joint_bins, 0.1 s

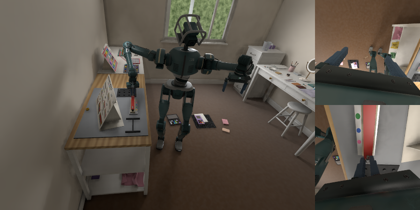R joints 51 109 -82 132 -100 65 -2, 214 -431 105, -7 -2 -100, 48 -88 -2, 14. L joints 108 52 -80 83 99 -115 34, 478 328 400, 0 0 -100, 0 -100 0, 110. Torso joints 414. Base. Camera 1451 -95 906, -81 -6 -59, -13 99 7

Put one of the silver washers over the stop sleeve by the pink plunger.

128 127 128 127 128 128 128 28 128 128 128 128 128 128 128 255 128 128 128 128
